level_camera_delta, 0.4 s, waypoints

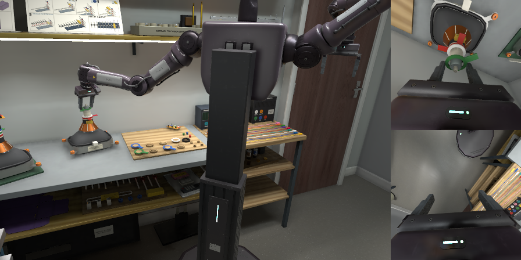R 616 155 1145, 0 100 0, -84 0 55, 110. L -588 414 1401, -25 94 22, -66 0 -75, 52. Base. Camera 661, 1 36 93, 100 -3 0

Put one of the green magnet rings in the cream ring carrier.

R500500500500500500500 L500512500500501501490 B500500500
